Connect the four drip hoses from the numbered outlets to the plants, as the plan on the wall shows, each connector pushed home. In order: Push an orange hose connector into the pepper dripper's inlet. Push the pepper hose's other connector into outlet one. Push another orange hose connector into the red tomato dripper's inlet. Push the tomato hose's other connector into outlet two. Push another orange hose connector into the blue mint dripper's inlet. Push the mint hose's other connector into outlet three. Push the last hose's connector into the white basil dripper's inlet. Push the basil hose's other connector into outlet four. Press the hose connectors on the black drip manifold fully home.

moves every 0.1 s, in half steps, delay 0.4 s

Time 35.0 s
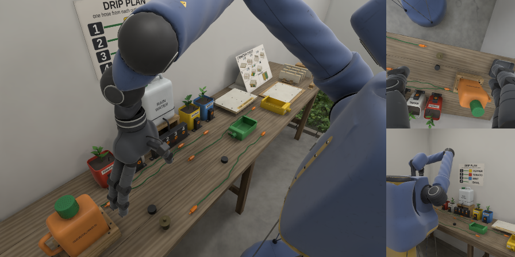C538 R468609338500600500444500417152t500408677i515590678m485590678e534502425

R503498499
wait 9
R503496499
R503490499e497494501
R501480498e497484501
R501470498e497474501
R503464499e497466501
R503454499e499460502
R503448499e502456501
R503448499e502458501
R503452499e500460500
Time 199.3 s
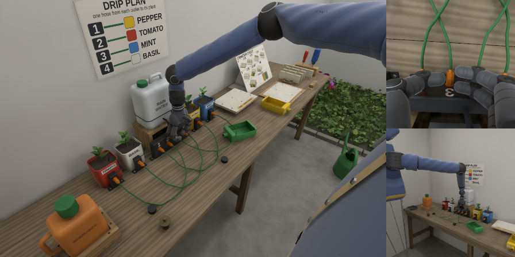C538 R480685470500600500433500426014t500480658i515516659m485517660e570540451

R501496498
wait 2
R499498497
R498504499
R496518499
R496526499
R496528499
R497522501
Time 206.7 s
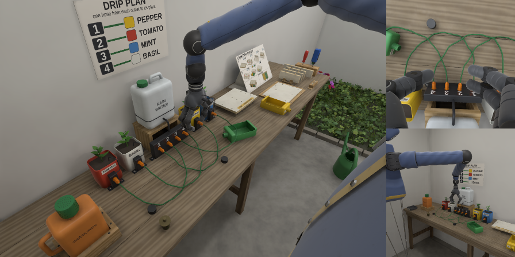C538 R502647448500600500433500426060t500458667i515540669m485541669e599515457

hold
hold
hold
hold
hold
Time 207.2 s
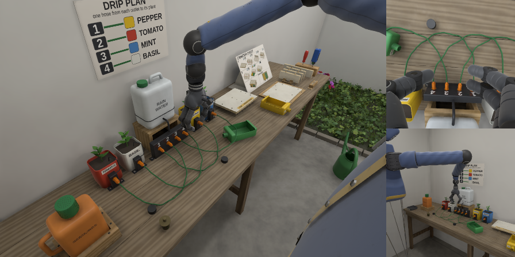C538 R502647448500600500433500426060t500458667i515540669m485541669e599515457

hold
hold
hold
hold
hold
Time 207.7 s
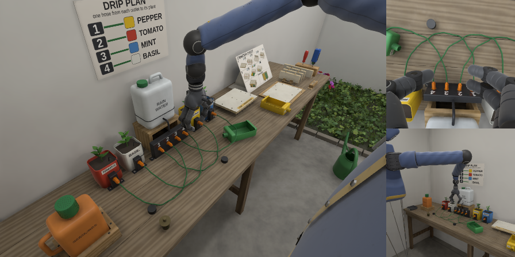C538 R502647448500600500433500426060t500458667i515540669m485541669e599515457

done
